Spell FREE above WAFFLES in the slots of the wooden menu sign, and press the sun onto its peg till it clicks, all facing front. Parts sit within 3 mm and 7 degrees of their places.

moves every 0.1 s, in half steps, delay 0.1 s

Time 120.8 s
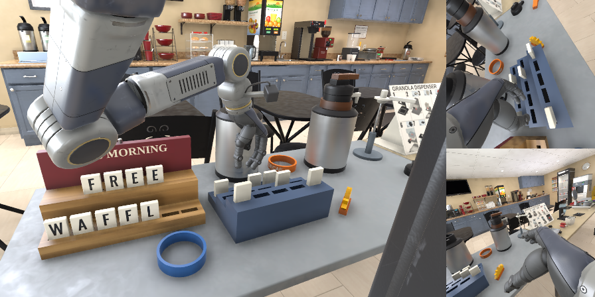C523 R616529340448558562559472576096t515488623i521606624m504606625r487607622l472604602e561539268 L515566391480596482430473434030t515476624i524431625m506431625r490460566l479461559e444529339

L541496544506442502500
L542496548506442502500
L538498551504440501500
L537498555504440501500e554478555
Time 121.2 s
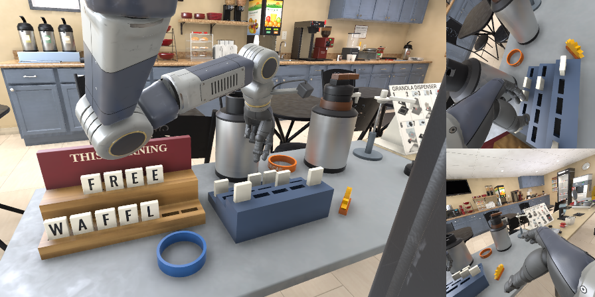C523 R616529340448558562559472576096t515488623i521606624m504606625r487607622l472604602e561539268 L524566401488597477467474409030t515476624i524431625m506431625r490460566l479461559e455529348

L537500559505440504500
L536508563505440504500
L531536553503444503500
L524560539503448503500
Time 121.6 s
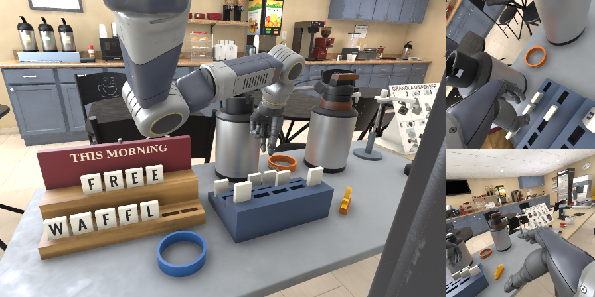C523 R616529340448558562559472576096t515488623i521606624m504606625r487607622l472604602e561538268 L533568415496597475511476404030t515476624i524431625m506431625r490460566l479461559e469524359

L512562520503460503500
L502548505502474501500
L498526499502486501500
L498508499
